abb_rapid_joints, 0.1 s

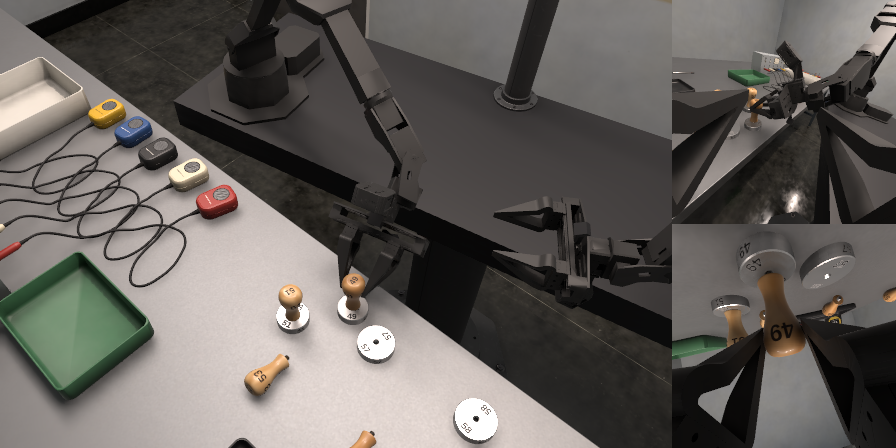R joints 69 36 93 -74 53 117, 394 -32 72, 84 5 -54, -4 100 2, 33. L joints 44 7 150 153 69 11, 284 129 176, 35 -94 0, -94 -35 1, 66. Camera 796 194 756, -54 -35 -76, -53 85 -1
T_ROB_R: MoveAbsJ [69.2,35.7,92.7,-74.3,52.8,117.0], vmax, fine, tool0;
T_ROB_R: g_MoveTo 33.3;
T_ROB_L: MoveAbsJ [44.4,6.9,149.8,152.9,69.3,10.8], vmax, fine, tool0;
T_ROB_L: g_MoveTo 65.6;

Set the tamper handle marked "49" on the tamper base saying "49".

T_ROB_R: MoveAbsJ [69.3,35.8,92.7,-74.4,53.1,117.1], vmax, fine, tool0;
T_ROB_R: g_MoveTo 23.1;
